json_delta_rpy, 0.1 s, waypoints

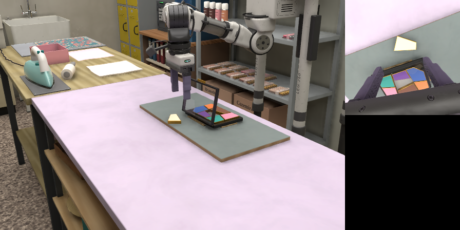R 719 310 108, -1 1 -100, 1 -100 -1, 79. Camera 1139 1324 468, -33 -87 -37, -93 37 -3

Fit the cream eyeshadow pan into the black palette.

{"arm": {"position": {"x": 9.2, "y": -6.7, "z": -18.7}, "rotation": {"roll": 0.0, "pitch": -0.2, "yaw": -13.0}}}
